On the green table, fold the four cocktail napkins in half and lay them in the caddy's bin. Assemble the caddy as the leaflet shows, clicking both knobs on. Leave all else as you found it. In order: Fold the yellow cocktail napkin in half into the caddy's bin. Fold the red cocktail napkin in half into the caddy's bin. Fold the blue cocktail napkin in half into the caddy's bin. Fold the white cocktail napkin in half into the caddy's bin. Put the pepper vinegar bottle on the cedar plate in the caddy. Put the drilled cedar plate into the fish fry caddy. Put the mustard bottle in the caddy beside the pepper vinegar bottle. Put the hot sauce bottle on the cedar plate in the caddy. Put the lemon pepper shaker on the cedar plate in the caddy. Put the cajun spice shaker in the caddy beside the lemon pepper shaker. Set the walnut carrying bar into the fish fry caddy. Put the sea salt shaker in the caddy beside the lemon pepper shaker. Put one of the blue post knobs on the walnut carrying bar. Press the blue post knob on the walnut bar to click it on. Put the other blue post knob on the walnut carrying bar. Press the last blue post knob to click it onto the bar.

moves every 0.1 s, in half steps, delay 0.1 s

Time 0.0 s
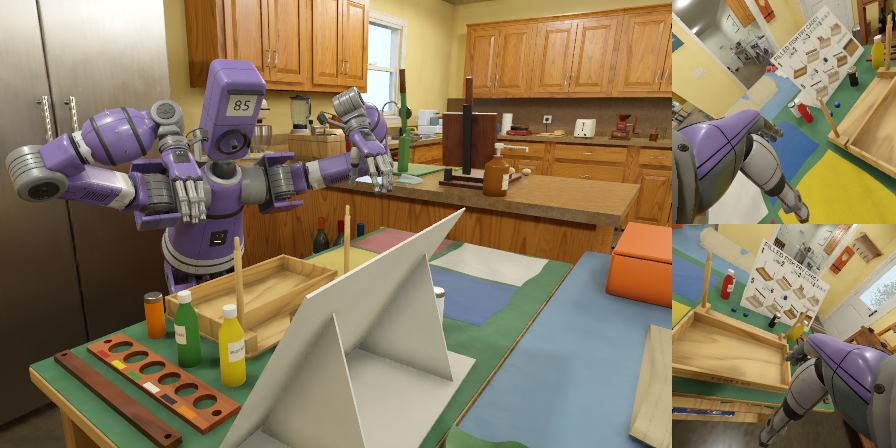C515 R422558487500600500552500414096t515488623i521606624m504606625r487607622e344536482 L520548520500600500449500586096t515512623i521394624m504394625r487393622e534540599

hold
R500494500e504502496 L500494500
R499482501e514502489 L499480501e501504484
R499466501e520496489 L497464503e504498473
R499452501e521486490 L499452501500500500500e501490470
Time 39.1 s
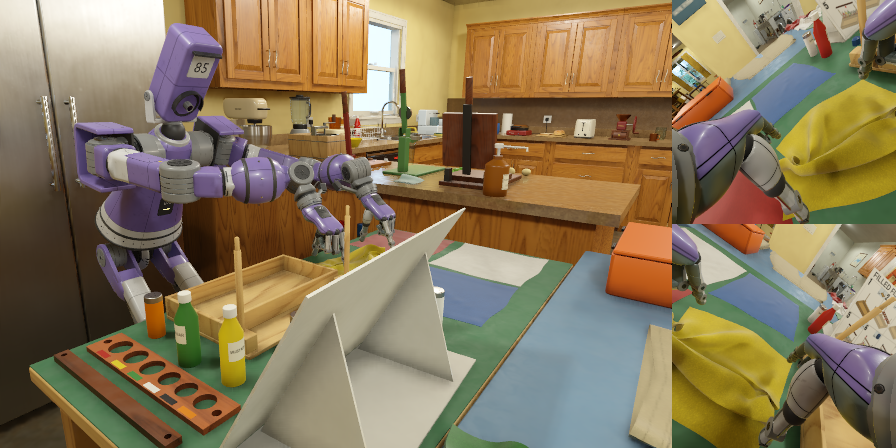C515 R498595519500600500569501428072t515488623i516606624m506544575r490540566e408545514 L532595551500600500431500572072t515513623i515394624m506457574r490460566e478557633

R515500479t500517501i499489501 L511500486500490500500t500489501i500511501
R518500476500498500500t500513500i500488500 L513500484500488500500t500489501i500512501
R521500473499496499500t500512500i500489500 L517498483500486500500t500490500i500511500
R521500470499496499500t500513500i500488500 L518500481500484497500t500489500i500512500
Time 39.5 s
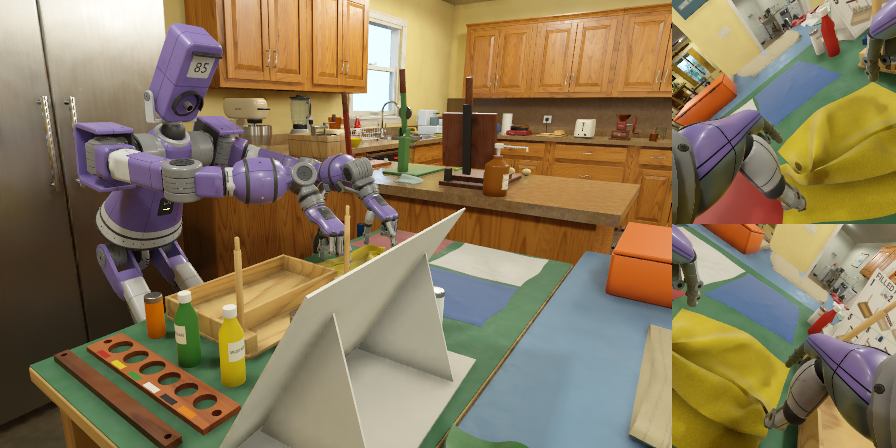C515 R501595514499600500570501429046t515507624i515592625m506544575r490540566e410545517 L534595549499600500426499567053t515500625i515408626m506457574r490460566e478557628

R518502473500496500500i500487500 L517500480500484497500t500489500i500511500
R518506476i500488500 L515502482500484500500t500490500i500511500
R514514483499498499500i500493500 L515510484500486500500t500490500i500512500
R510522487499498499500t500501500i500495500 L513522487500490500500t500491500i500505500
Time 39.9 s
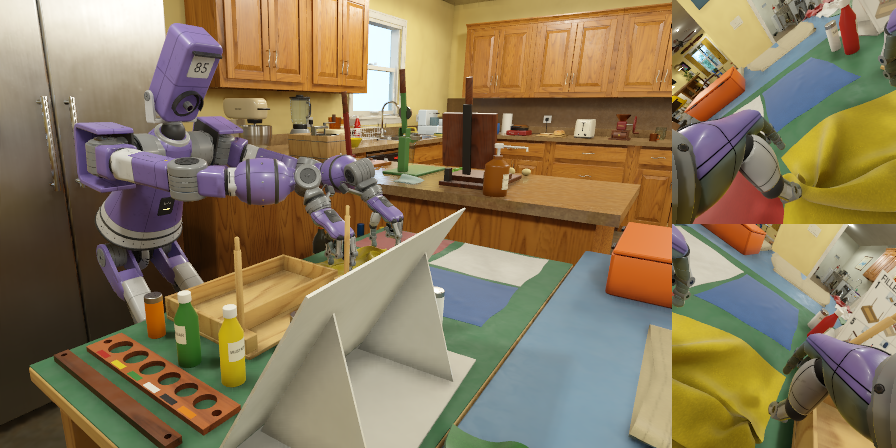C515 R505595509499600501572501430027t515518624i515577625m506544575r490540566e412545521 L538595545499600500419500558033t515487625i515422626m506457574r490460566e478556621

R507526490t500502500i500496500 L508528491500492500500t500491500i500506500
R506522494t500499500i500499500 L506526494t500499499i500506499
R503514497t501507499i501492499m500500499r500500499 L503516497500496497500t501488497i502518496m500500498r500499498
Rt500501500i500499500m500500499 Lt500498500i499501500m500499500r500499500
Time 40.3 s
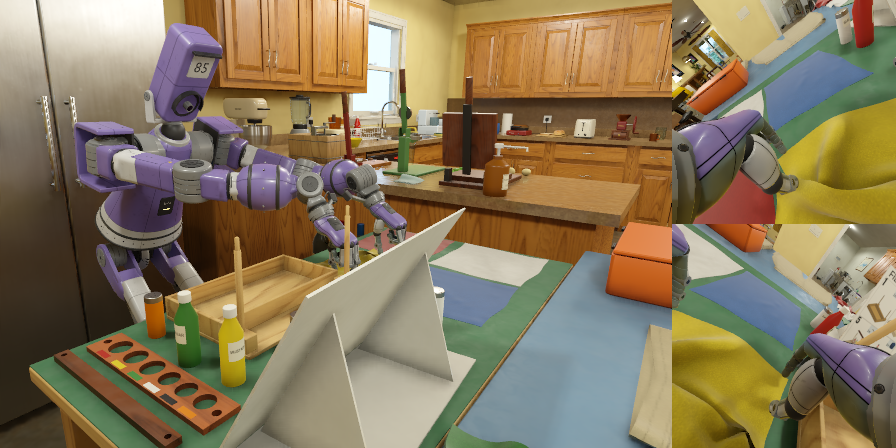C515 R506600507500600500572500431025t515519624i515573625m506544574r490540566e413547523 L539600543499600500416500554020t515479624i516431625m506457574r490460566e477557618

Rt500505499i500495499 L500500500500500500500t500491499i500506499m500500499r500500499
Rt499499500i499503500m500500501 Lt499503501i498492502m500500502r500501501
Rr500500501 Lm500500501
Lr500500501
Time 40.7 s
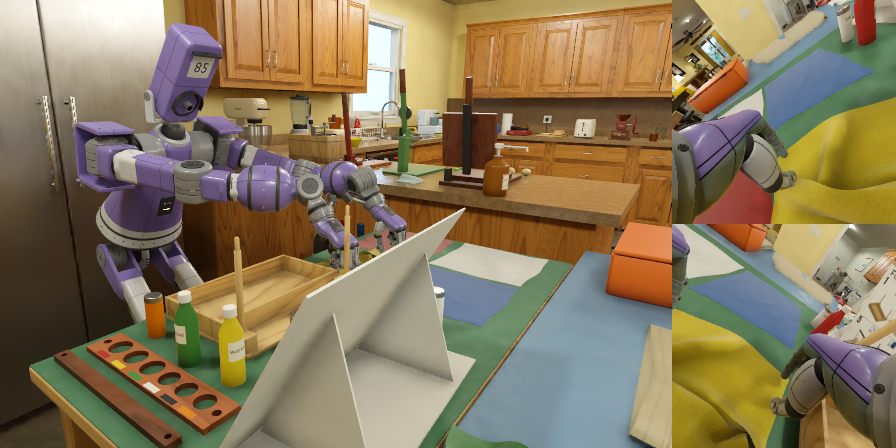C515 R507600507500600500572500431019t515522624i515571625m506543574r490540566e413547523 L540600543500600500416500554013t515474624i515434625m506457574r490460566e477557618

hold
Li500499500
hold
R500504500499500499500
R500510500499498496500
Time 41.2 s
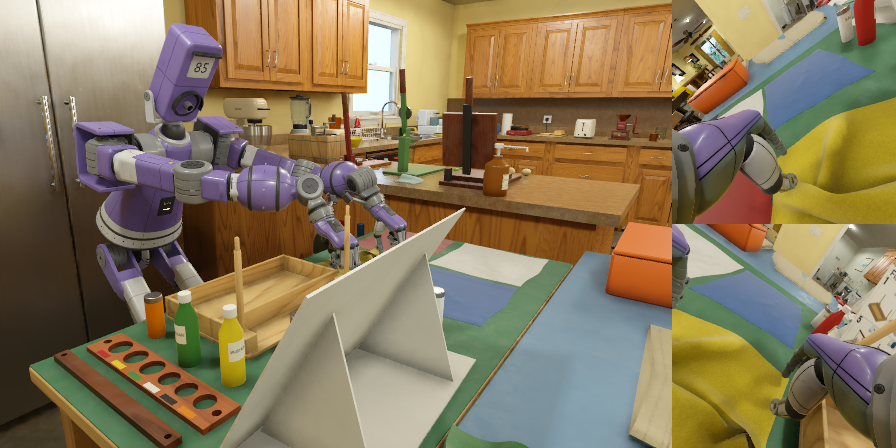C515 R507600507500600500572500431021t515521624i515572625m506543575r490540566e413547523 L540600543500600500416500554018t515477624i515430626m506456574r490460566e477557618

R500510500499498496500
hold
hold
R500502500
R500504500
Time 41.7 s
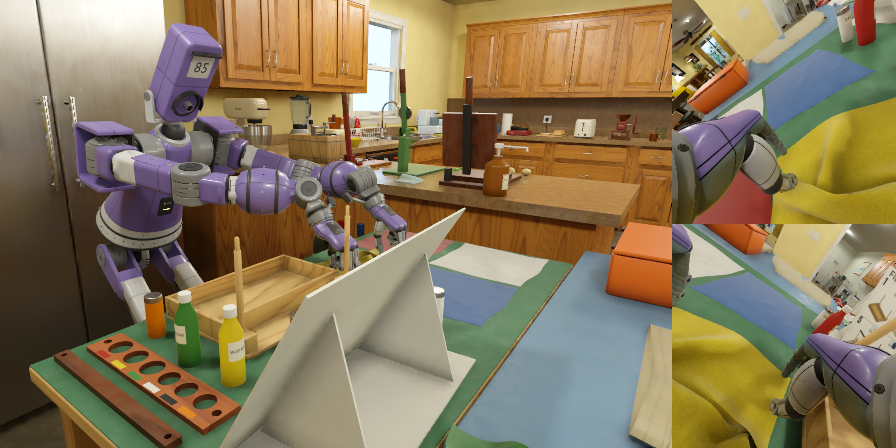C515 R507602507502600499573498432021t515521624i515572625m506543575r490540566e412548522 L540600543500600500416500554018t515477624i515430626m506456574r490460566e477557618

R500506500
R500508500
R500510500
Rt500500501
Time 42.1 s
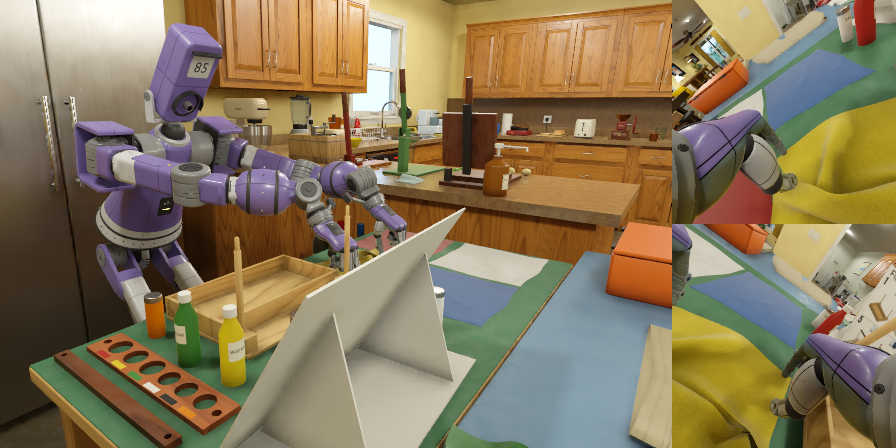C515 R507602507502600499573498432021t515521624i515572625m506543575r490540566e412548522 L539600543500600500416500554018t515477624i515430626m506456574r490460566e477557618

hold
Rt501500501
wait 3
R501510499499502501500t501499500
R501510499500502503500
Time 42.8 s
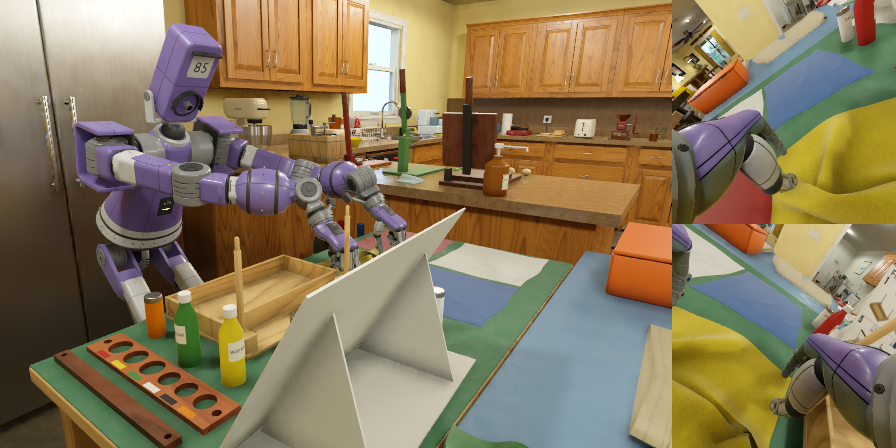C515 R507602507502600499573498432021t514522624i515572625m506543575r490540566e412548523 L539600543500600500416500554018t515477624i515430626m506456574r490460566e477557618

R501508499501500504500
R500508500503500503500t502499501
R500508500501500501500
Rt501504500i501497500m500500499r500500499
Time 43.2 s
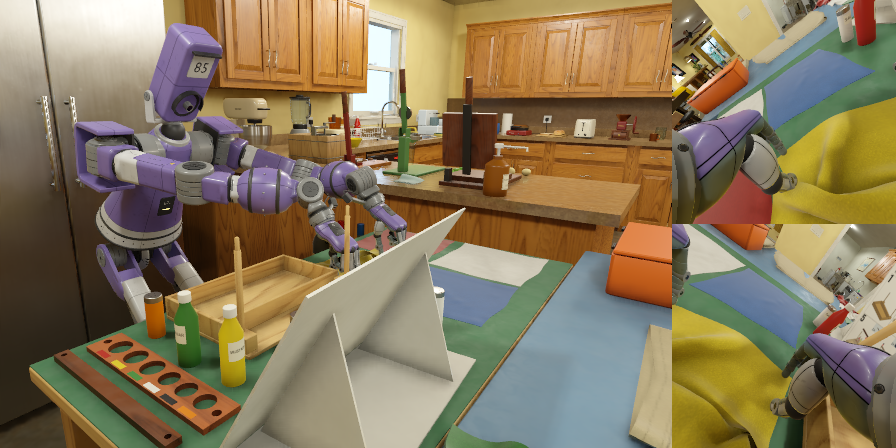C515 R507602507500600501573501431021t515522624i515573625m506543575r490540566e413548525 L539600543500600500416500554018t515477624i515430626m506456574r490460566e477557618

R500508500t501508498i501493499m500500497r500500497
Rt501506499i501494500
Rt501505499i500497500m500500497r500500497
Rt500502500i499500500m500500497r500500497
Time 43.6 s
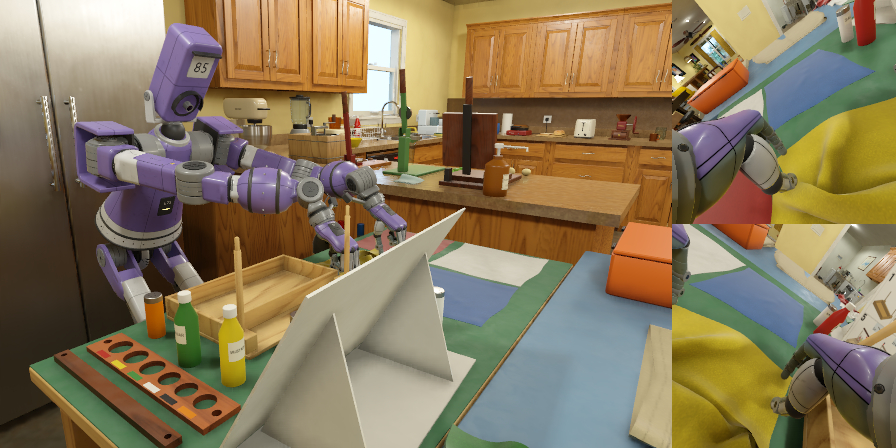C515 R507602507500600501573501431015t515525624i516568625m506543572r490540564e413548525 L539600543500600500416500554018t515477624i515430626m506456574r490460566e477557618

Rr500501498
hold
Rt500503500i500498500m500500501r500500501
R499508499t501507499i501494499m500500499r500500499
Rt501509498i501492498m500500497r500501497
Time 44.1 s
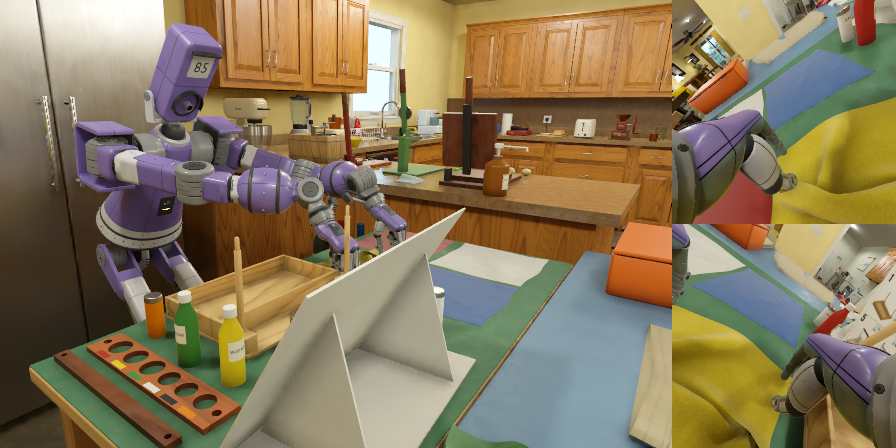C515 R507602507500600501573501431014t515527624i515567625m506543570r490541562e413548525 L539600543500600500416500554018t515477624i515430626m506456574r490460566e477557618

Rt501509498i501492498r500500497
Rt501509498m500500497r500501497
Ri500498500m500500497r500501498
Rt500496501i498507502m500501500r500500501
Ri499504502m500500509r500498508
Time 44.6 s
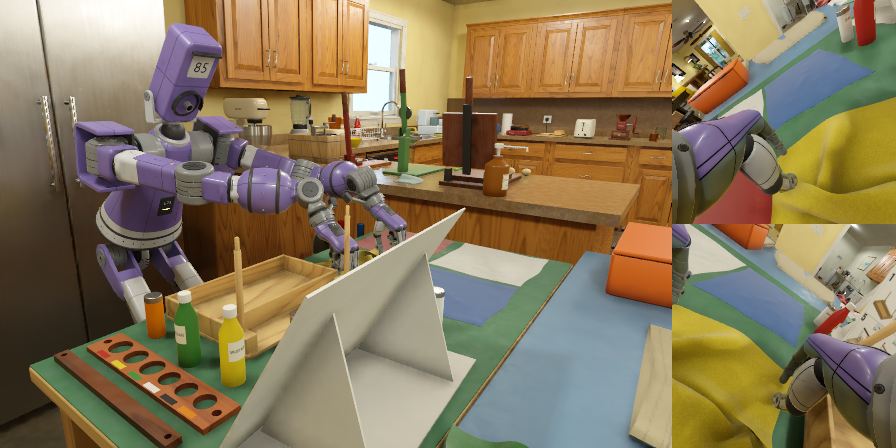C515 R507602507499600501573501431006t515530623i516560623m506543565r490542558e413548525 L539600543500600500416500554018t515477624i515430626m506456574r490460566e477557618

R500508497i499502502
hold
R500500500i500499501
R500502500i500497501
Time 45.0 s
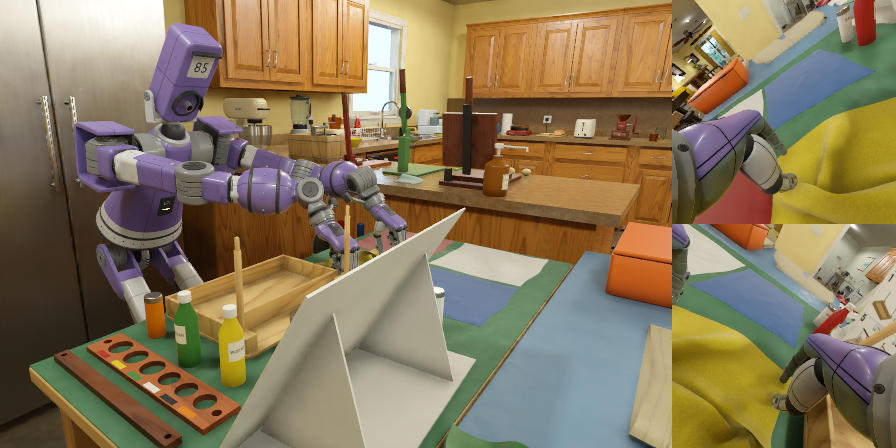C515 R507602507500600501573500431009t515528624i515561625m507543574r490540566e413548525 L539600543500600500416500554018t515477624i515430626m506456574r490460566e477557618

Ri500496500
Ri500495500
Ri501494500
Ri501493500
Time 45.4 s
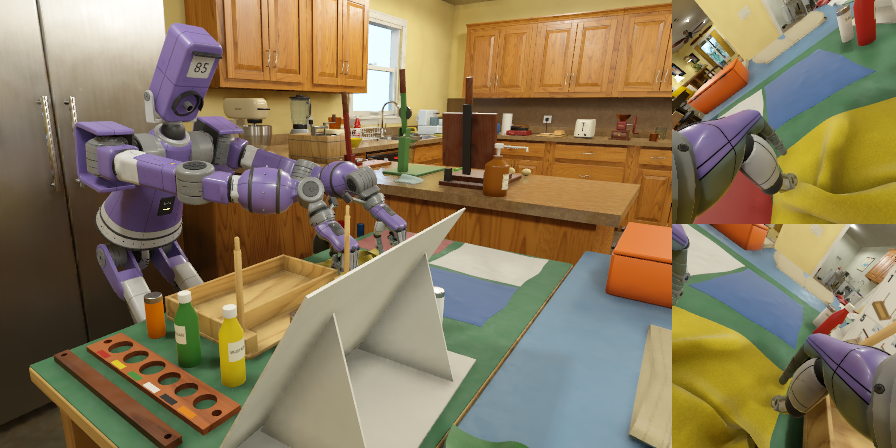C515 R507602507500600500573500431011t515526624i516559626m507543574r490540566e414548525 L539600543500600500416500554018t515477624i515430626m506456574r490460566e477557618

Ri501492499
Ri501490498
Ri501491497
Rt501502500i501496499
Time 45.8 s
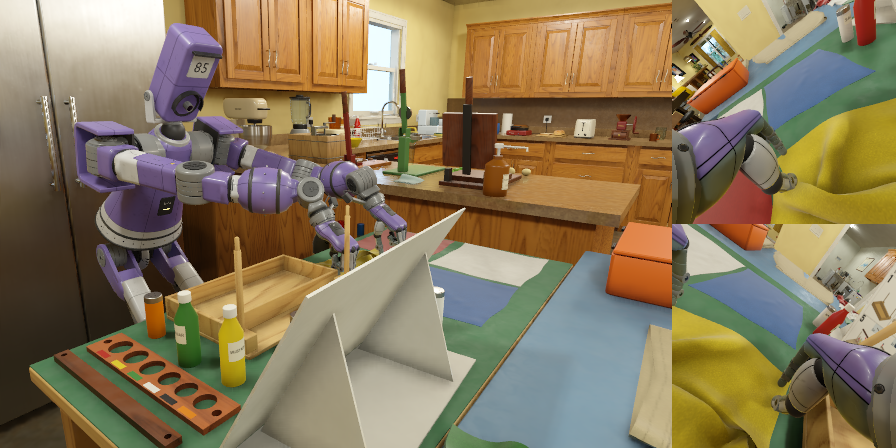C515 R507602507500600500573500431007t515526624i516552626m507543574r490540566e413548525 L539600543500600500416500554018t515477624i515430626m506456574r490460566e477557618

Rt501507499i501495498m500500499r500500499
Rt501510498i501493497m500500497r500500497
Rt501511498i501492497
Ri501495498m500500497r500500497
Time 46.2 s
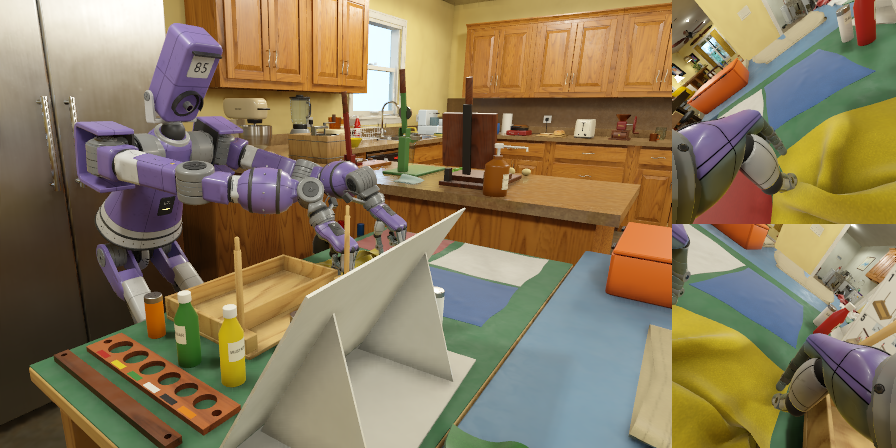C515 R507602507499600501573501431000t515532623i518544623m507543572r490540564e413548525 L539600543500600500416500554018t515477624i515430626m506456574r490460566e477557618

Rt500498501i499507503m500500503r500500502
Rt500503501i500503501r500500503
hold
Rt500505501
